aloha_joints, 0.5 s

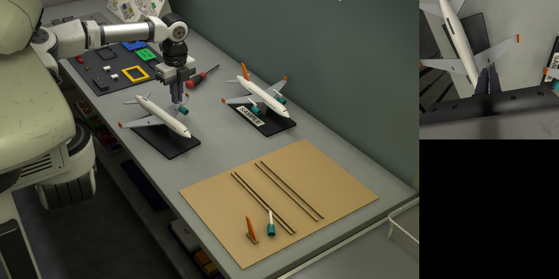R joints -84 109 96 92 70 84 -104, 667 333 121, -1 -1 -100, 99 15 -1, 5. Torso joints 641. Base. Camera 110 -750 907, 42 67 -61, 85 -52 0
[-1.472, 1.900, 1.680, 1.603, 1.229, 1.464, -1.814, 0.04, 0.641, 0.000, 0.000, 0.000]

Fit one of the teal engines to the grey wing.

[-1.470, 1.883, 1.704, 1.610, 1.252, 1.438, -1.830, 0.00, 0.641, 0.000, 0.000, 0.000]
